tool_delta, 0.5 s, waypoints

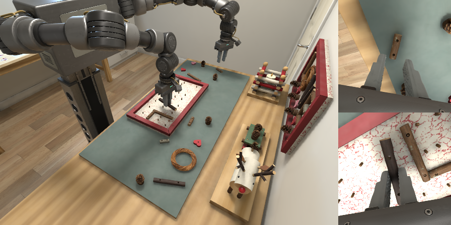R -8 558 678, -1 100 -1, -71 -1 -71, 14. L 332 538 1085, 0 100 0, -87 -1 -48, 29. Base. Camera 630, 0 68 74, 100 0 0

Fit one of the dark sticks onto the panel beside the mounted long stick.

R501500514500500500486 L500500500500500499500 B500500500
